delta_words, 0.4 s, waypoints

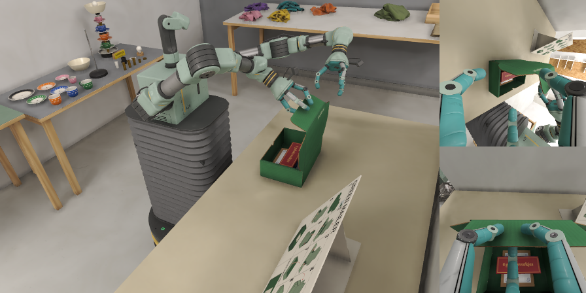R 269 614 1084, 73 55 -42, -67 42 -62, 34, tips 0 -26 146, 22 12 147, -21 12 146. L 418 627 1258, -29 64 -71, 27 -66 -70, 102, tips 0 59 147, 51 -30 146, -51 -29 146. Base. Camera 878, -5 58 82, 100 8 0

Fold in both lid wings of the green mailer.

R left 30 up 30 away 10 tipnear 1 tipright 2 open 3t500500500i502502500m498501500 L right 0 tipaway 0 open 1t500500500i501500500m500500500 B500500500
